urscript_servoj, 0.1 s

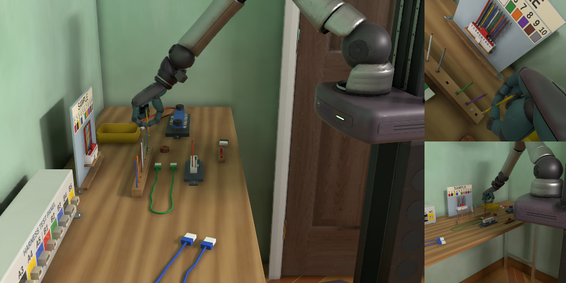R joints 49 57 12 84 51 23 -94, 567 -314 86, 1 0 -100, 100 9 1, 0, tips 17 38 106, 19 51 108, 7 44 64, -10 42 57, -22 41 51. Torso joints 717. Base. Camera 689 1033 548, -22 -91 -35, -97 23 1
servoj([0.8558, 0.9864, 0.2163, 1.4590, 0.8823, 0.3931, -1.6366])
rq_move(255)
set_thumb([0.017, 0.038, 0.106])
set_index([0.019, 0.051, 0.108])
set_middle([0.007, 0.044, 0.064])
set_ring([-0.010, 0.042, 0.057])
set_little([-0.022, 0.041, 0.051])
set_torso([0.717])
set_base([0.000, 0.000, 0.0000])

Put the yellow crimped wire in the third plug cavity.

servoj([0.9270, 0.8657, 0.3250, 1.6577, 0.9258, 0.3132, -1.6945])
set_thumb([0.019, 0.050, 0.099])
set_index([0.022, 0.039, 0.099])
set_middle([0.007, 0.045, 0.063])
set_ring([-0.011, 0.043, 0.056])
set_little([-0.022, 0.042, 0.050])
set_base([0.000, 0.000, 0.0001])
